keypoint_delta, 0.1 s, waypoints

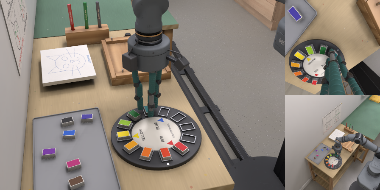R 15 548 698, 1 100 0, -22 1 98, 30. Camera 1321, 0 59 81, 100 0 0

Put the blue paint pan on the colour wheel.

R482483492490501494508501505
